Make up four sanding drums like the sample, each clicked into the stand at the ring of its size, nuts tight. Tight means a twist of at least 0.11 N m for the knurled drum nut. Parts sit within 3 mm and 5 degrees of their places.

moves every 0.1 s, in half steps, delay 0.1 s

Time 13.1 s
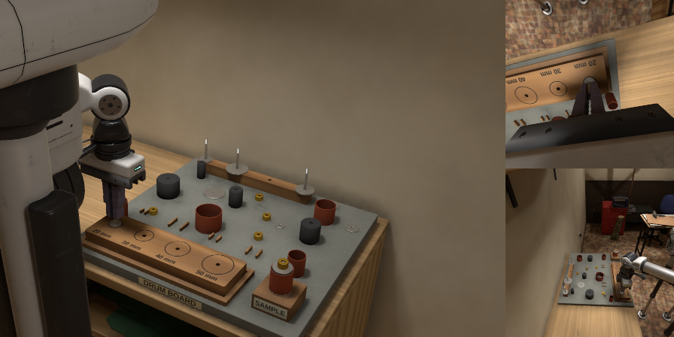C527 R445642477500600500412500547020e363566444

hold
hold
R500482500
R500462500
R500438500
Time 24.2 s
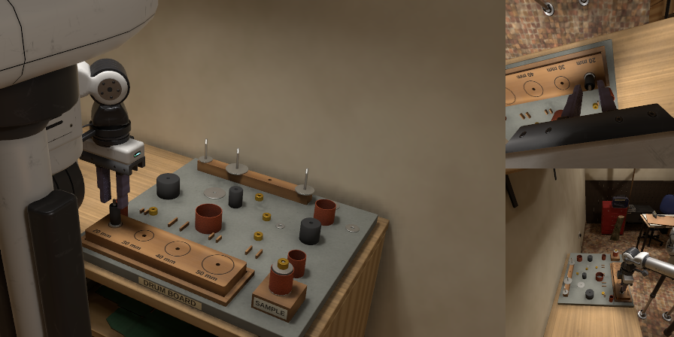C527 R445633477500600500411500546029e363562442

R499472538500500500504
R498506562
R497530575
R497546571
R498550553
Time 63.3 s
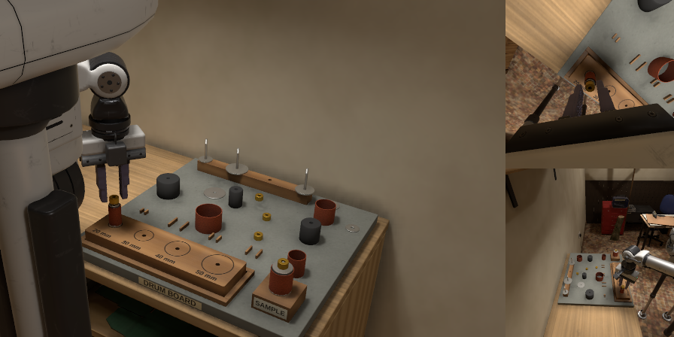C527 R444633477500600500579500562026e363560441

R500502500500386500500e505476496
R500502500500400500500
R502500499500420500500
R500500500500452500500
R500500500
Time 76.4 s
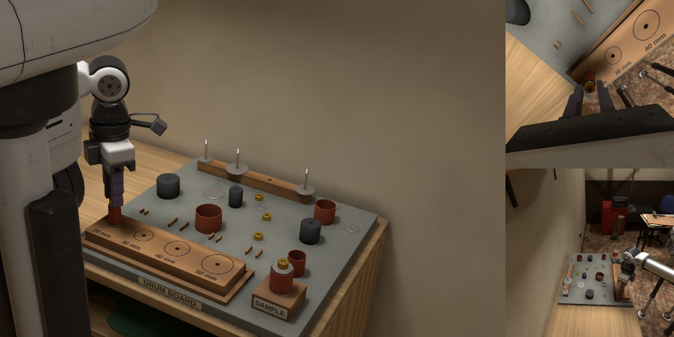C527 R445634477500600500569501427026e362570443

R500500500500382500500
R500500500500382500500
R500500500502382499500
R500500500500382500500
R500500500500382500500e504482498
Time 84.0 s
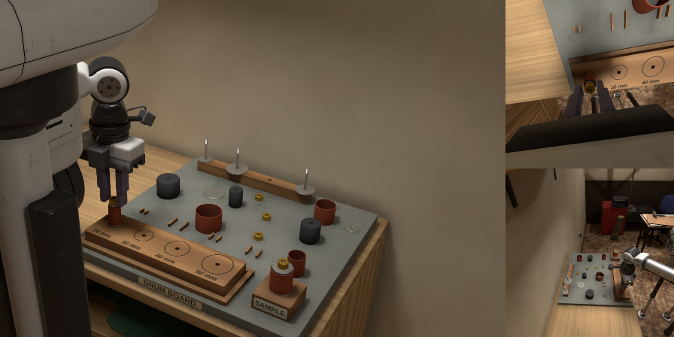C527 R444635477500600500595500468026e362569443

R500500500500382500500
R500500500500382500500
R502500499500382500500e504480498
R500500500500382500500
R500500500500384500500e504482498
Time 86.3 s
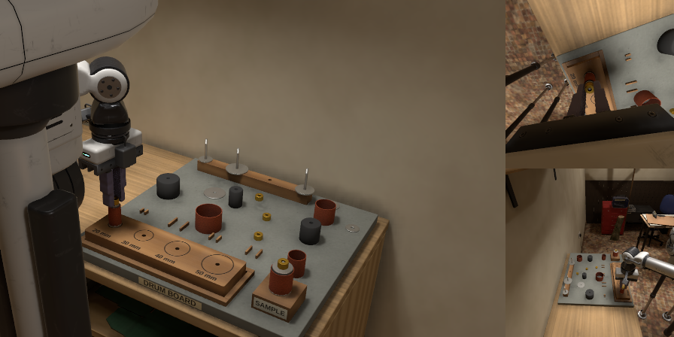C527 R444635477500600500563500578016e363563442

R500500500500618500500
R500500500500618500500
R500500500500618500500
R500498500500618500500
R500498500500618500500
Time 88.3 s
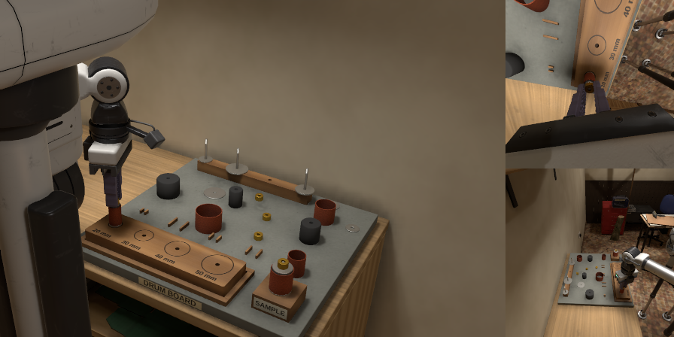C527 R444635477500600500485500401016e361575443

R500500500500556500500
R500500500500538500500
hold
R499500498500504500500
hold
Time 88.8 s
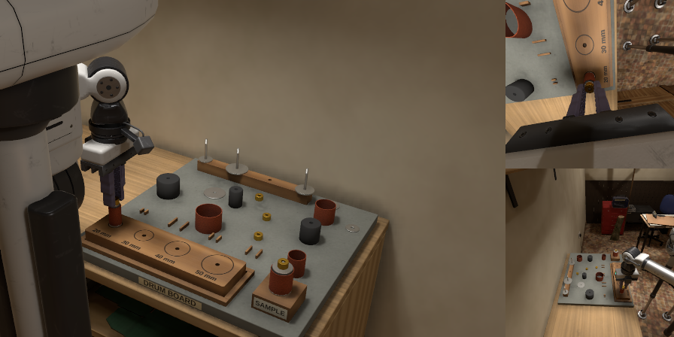C527 R444635477500600500460500409017e361576443

R500500500500502500510
hold
hold
hold
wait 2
R500490500
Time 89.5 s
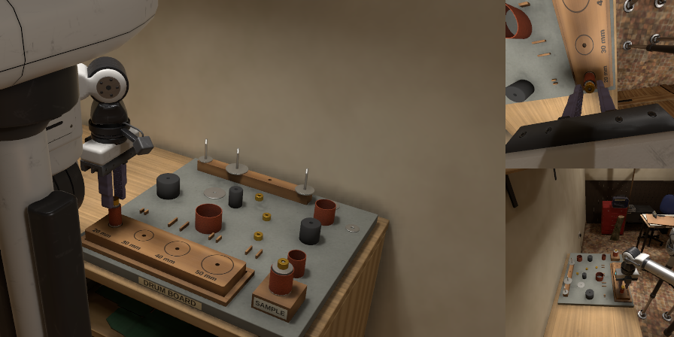C527 R444635477500600500459500409027e361576443

R500480500
R502466506
R508460514500502500497
R515464531500516500500e521492528
R523474544500532500500
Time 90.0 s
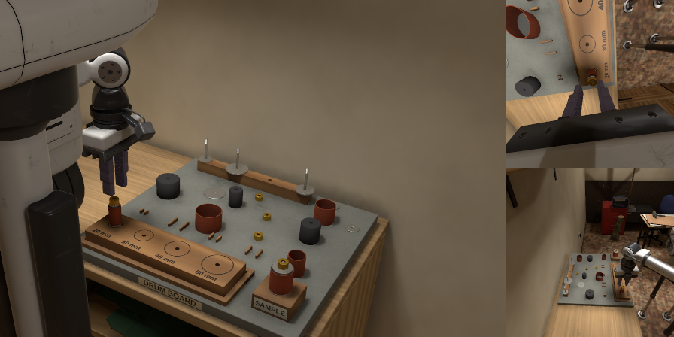C527 R446627480500600500455500411025e363572445

R529488559498540501500
R537496571501542502500
R540502579501542502500
R541502581500542500500
R541502581500542500500
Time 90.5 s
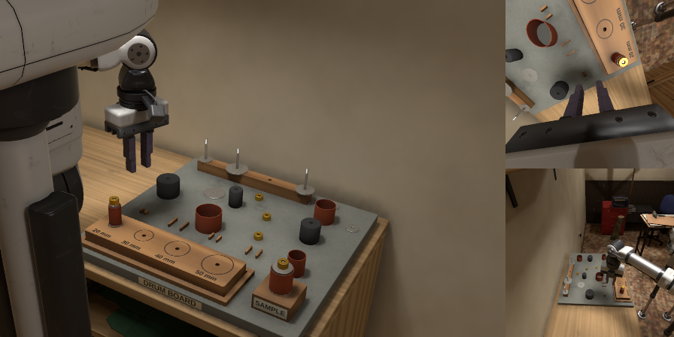C527 R454625496499600499429499430024e372573457

R541502581502542499500
R541504581502540499500
R541504581502540499500
R541502581502542499500
R541502581502542499500
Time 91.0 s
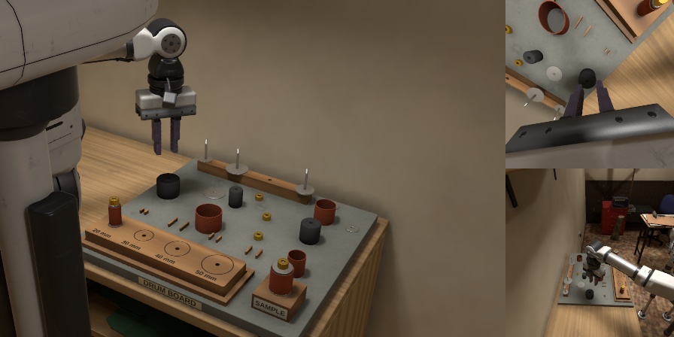C527 R465626519500600500407499464024e389574472

R541502581502542499500
R541504581500542500500
R541504581500542500500
R541504581502540499500
R536504576502540499500
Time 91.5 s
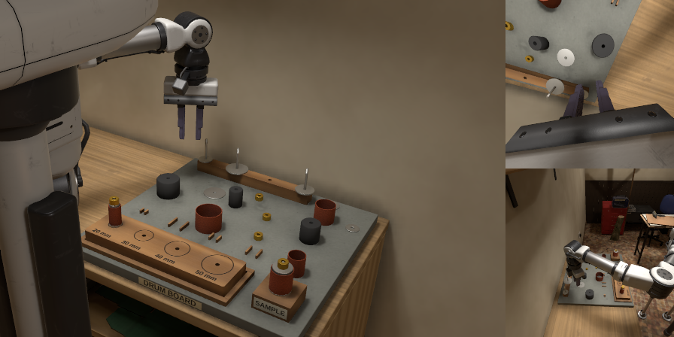C527 R475627539500600499400500501024e407575481

R533506567502542499500
R524510553503542501500
R519514540503542501500
R510516524502542499500
R504514509502538499500
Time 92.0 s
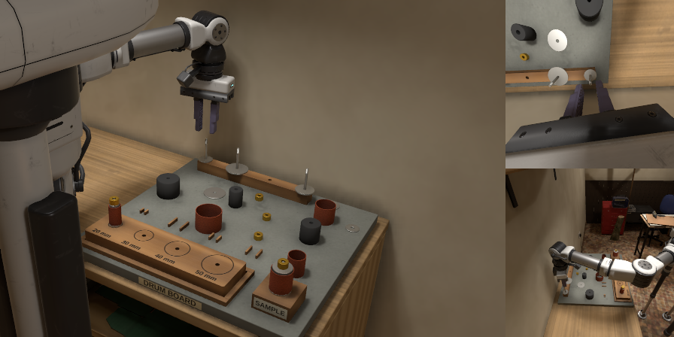C527 R481630551499600499407500537024e421577485

R499508503502524499500
hold
R500500500
hold
R500502500
R500510500
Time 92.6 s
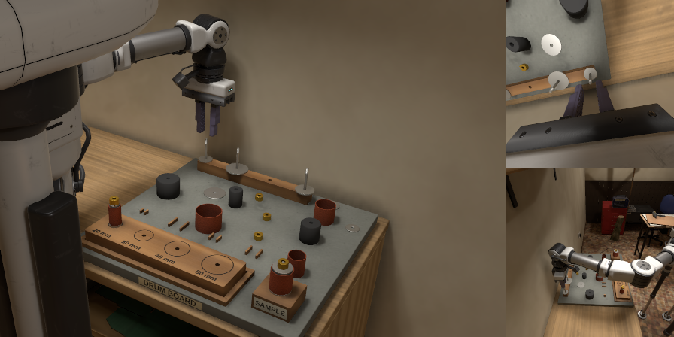C527 R481631551500600500412500547024e421577485

R498522501
R498538501
R498548501
R500546500
R500536500
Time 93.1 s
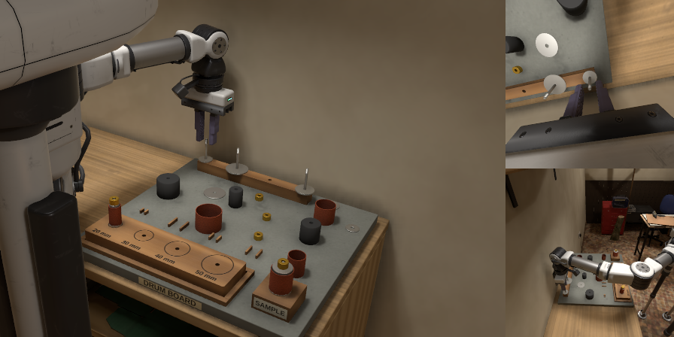C527 R481638552500600500412500547024e420581485

R500524500
R500516500
hold
hold
R500500500500500500476
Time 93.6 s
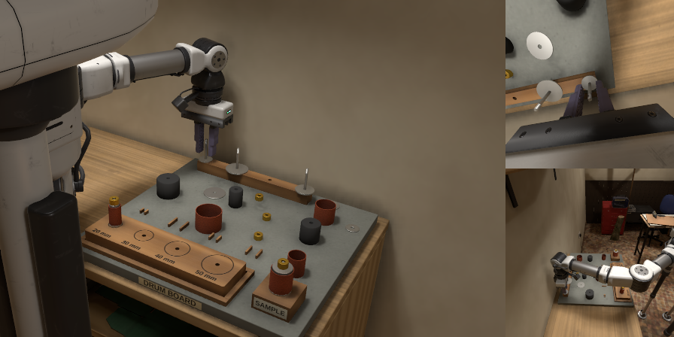C527 R481644552500600500412500547024e420584485

hold
hold
hold
hold
hold
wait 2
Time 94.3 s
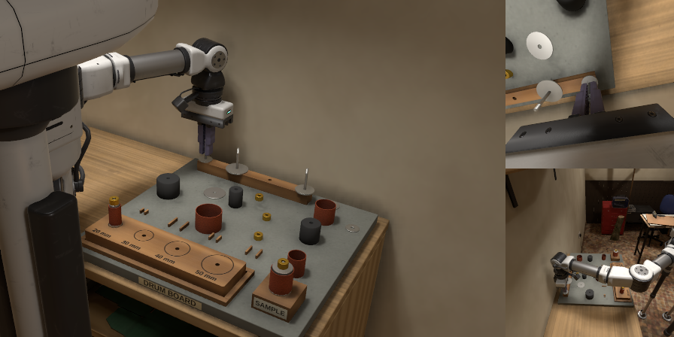C527 R481644552500600500412500547005e420584485

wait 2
R500490500
R500480500
R499462498
R499452492
R492454471
R486468445
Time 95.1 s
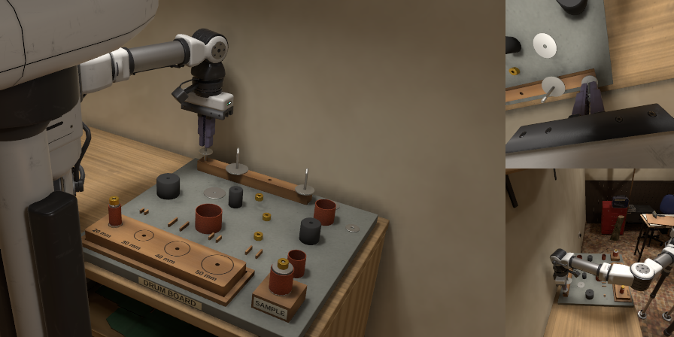C527 R481637551500600500412500547005e420580485

R477482421
R474492402e422504474
R469498391
R468500388
R467500386
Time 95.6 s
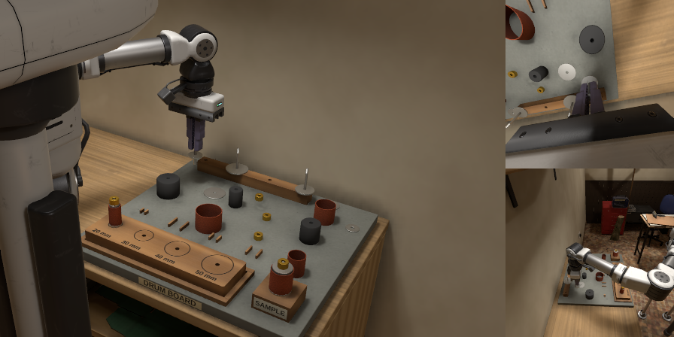C527 R475632528500600501412499547005e398579477

R469500387
R469498387
R469498387
R469500387
R469500387498500501500
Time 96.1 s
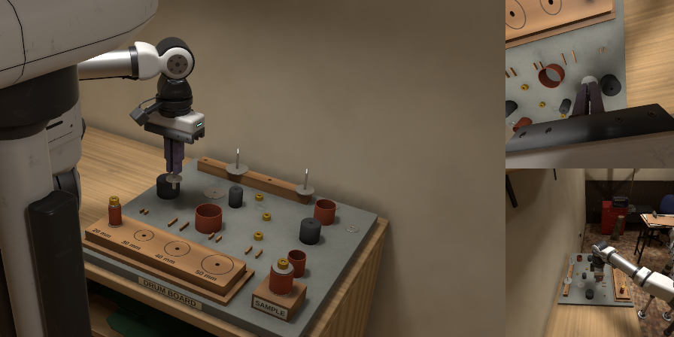C527 R467632499500600501412500547005e381578467

R470500389e454504459
R472502392e459506461
R474506407e465510465
R480508426498500501500
R487516453
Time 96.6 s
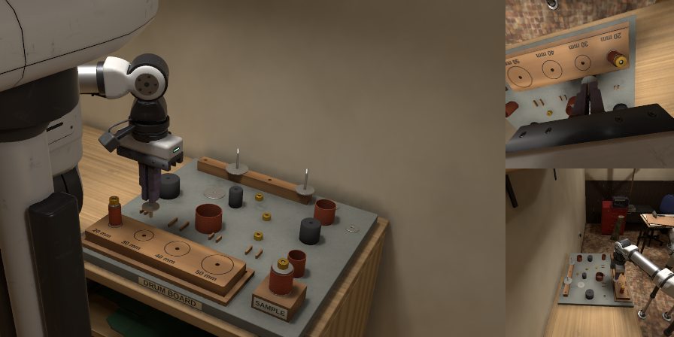C527 R460632473500600501412499547005e371580457

R495518478
R500512494
hold
hold
hold
R501502502
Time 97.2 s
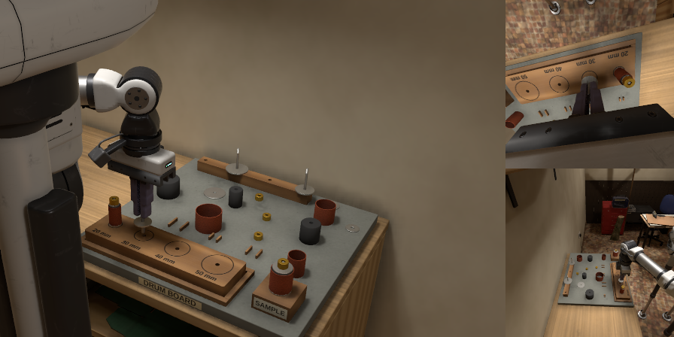C527 R459635469499600500412500547005e370581456

R503504501
R503508501
R500510500
R500510500
R500510500
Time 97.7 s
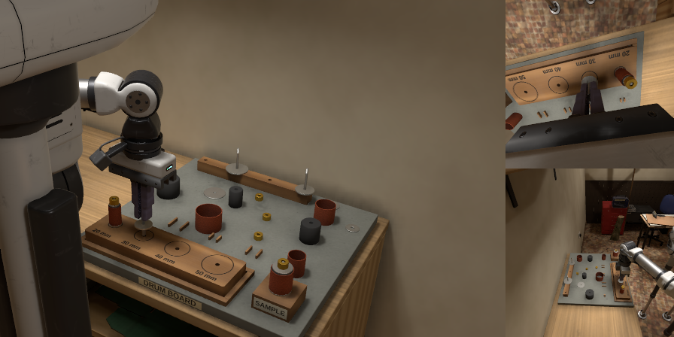C527 R459637469499600500412500547005e371582457

R500512500
R500512500
R500512500
R500512500
R500512500
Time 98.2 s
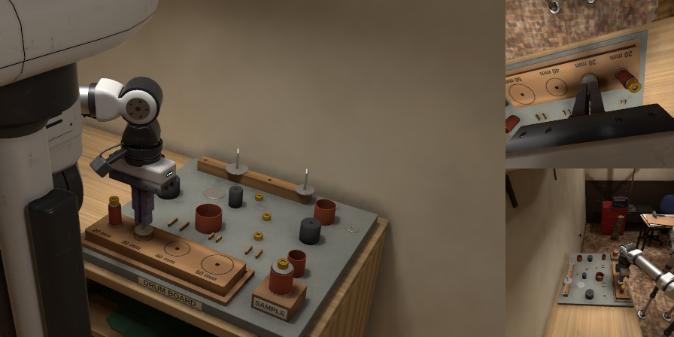C527 R459640469499600500412500547005e371583457

R500512500
hold
R500504500
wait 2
R500504500
R500510500
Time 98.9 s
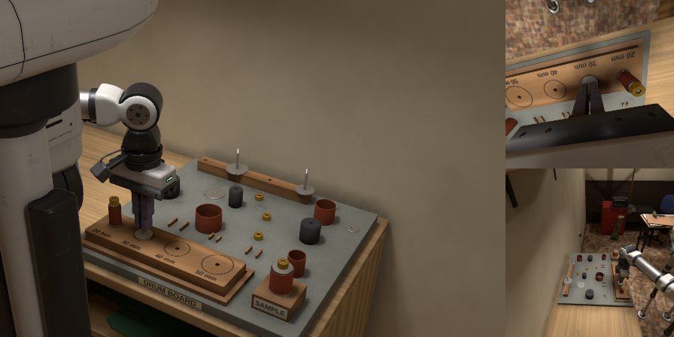C527 R459642469499600500412500547005e371584457

R500512500
R500516500
hold
hold
R500506500
R500502500500500500519
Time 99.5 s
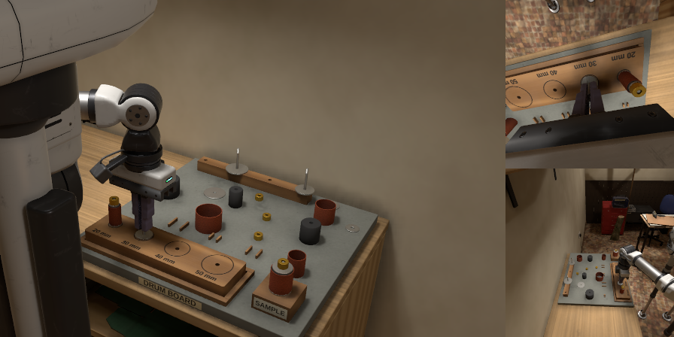C527 R459643469500600500412500547005e370584456

R500500500
hold
hold
hold
hold
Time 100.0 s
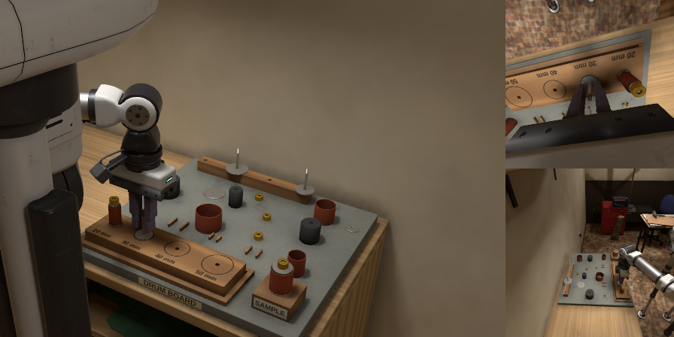C527 R459643469500600500412500547024e370584456

hold
hold
R500484500
R500464500
R500438500
R500422500
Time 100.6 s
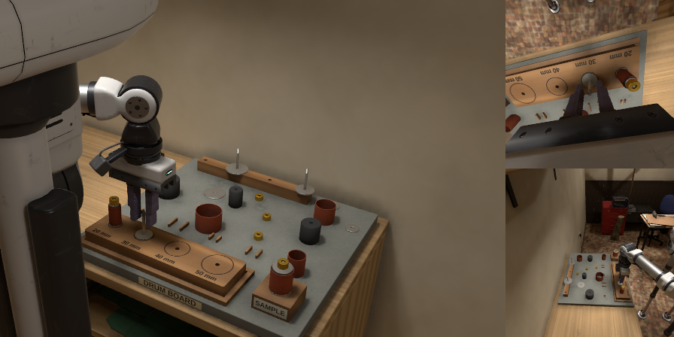C527 R459636469500600500412500547024e370580456

R504424505
R511440511498500501516
R527464528
R543484545
R560504564
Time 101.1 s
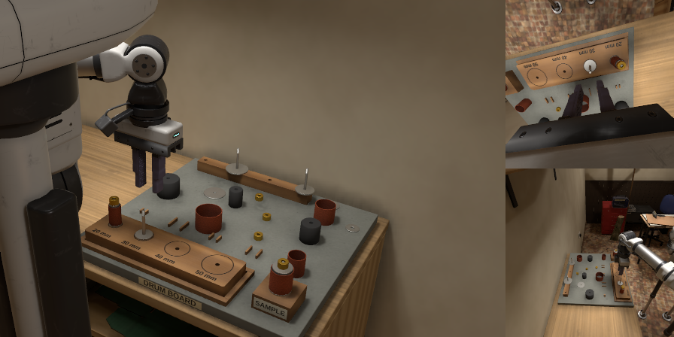C527 R464622474500600500412500547040e376573462

R571518574
R576526581
R578528582
R579528584
R578528582
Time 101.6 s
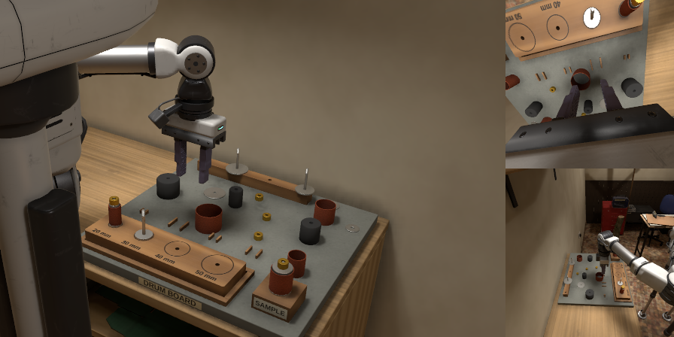C527 R483628494499600499412500547040e396574476

R576528581
R571530576e581522533
R559534562
R543540545
R524534525
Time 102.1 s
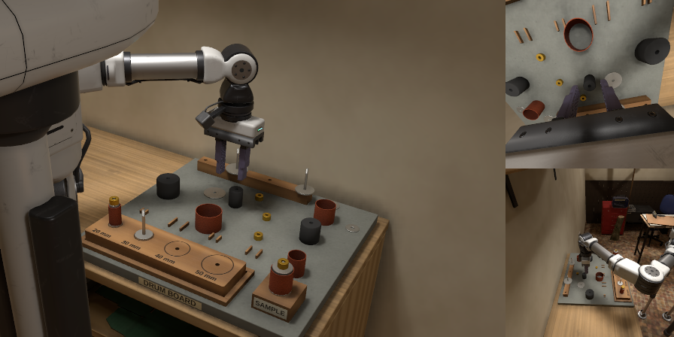C527 R499637512499600499412499547040e414579484

R509528511
R502516504
hold
hold
hold
R500514500
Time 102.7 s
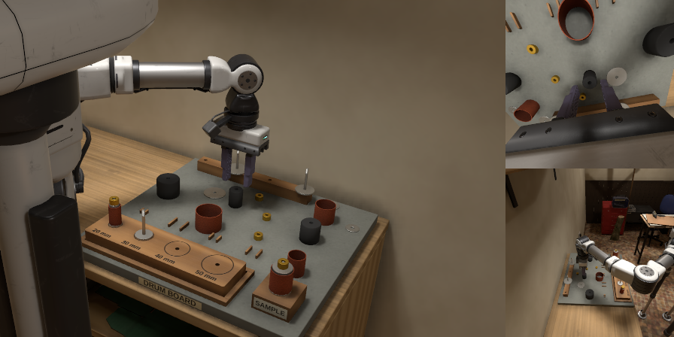C527 R500640513499600500412499547040e416581484

R499528498
R499540498500502500500
R498542501
R500534500
R500522500
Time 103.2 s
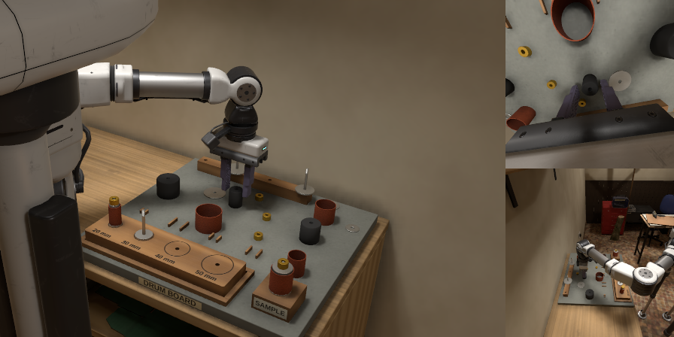C527 R500647513499600500412499548040e415584484

R500510500
hold
hold
R500500500500500500485
hold
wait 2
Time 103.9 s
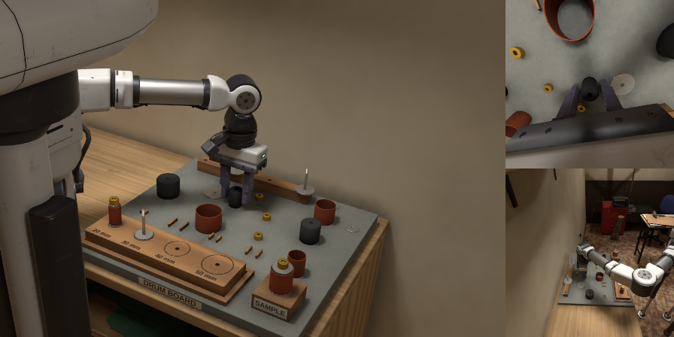C527 R500650513499600500412499548040e416586484

hold
hold
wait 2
R500486500
R500472500
R497450499
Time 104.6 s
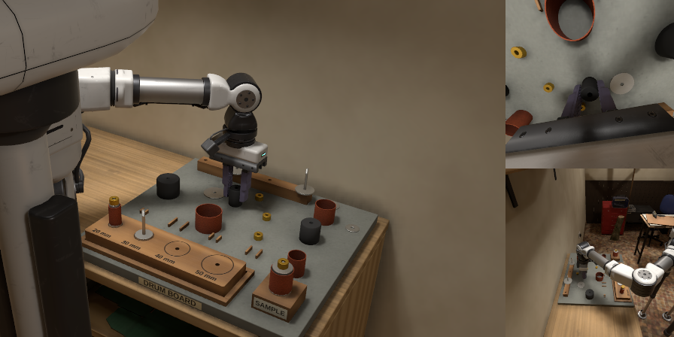C527 R500649513499600500412499548029e415586484

R493440494
R481438482
R467448464
R448462444
R434472430
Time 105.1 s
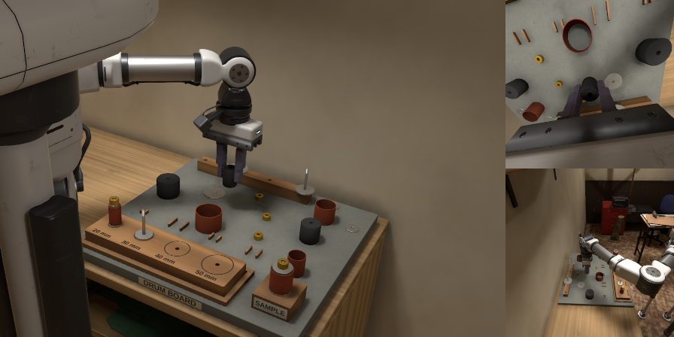C527 R494634506499600500412499548029e408577482

R425476421e420496464
R422478418
R421480416
R421480416
R422480418
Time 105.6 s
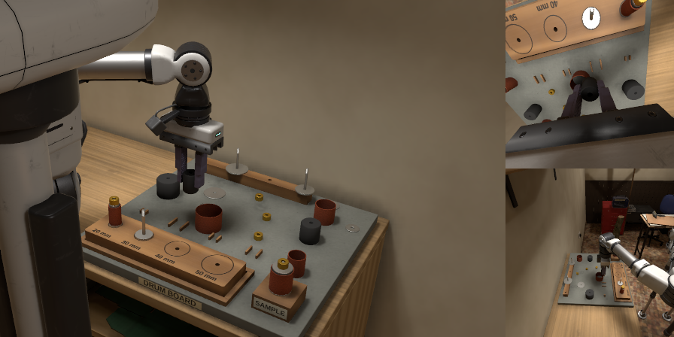C527 R474628485500600500412500548029e386575470

R425482421
R434488430
R448496444
R468508466
R484514483
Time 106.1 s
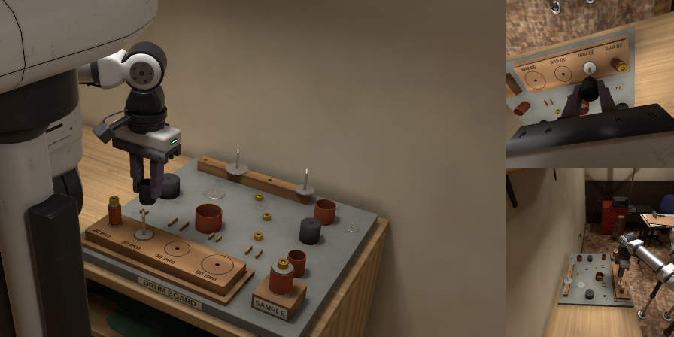C527 R460626470500600500412500548029e373575458

R496512495
hold
hold
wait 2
R501504502
R501508502
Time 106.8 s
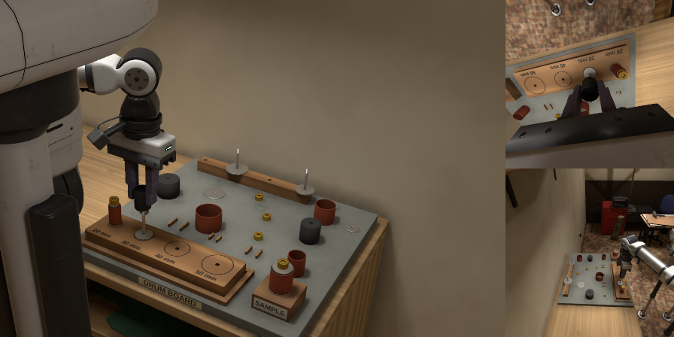C527 R459628469500600500412500548029e371576456

R501510502
R500510500
R499512498
R500512500
R500512500
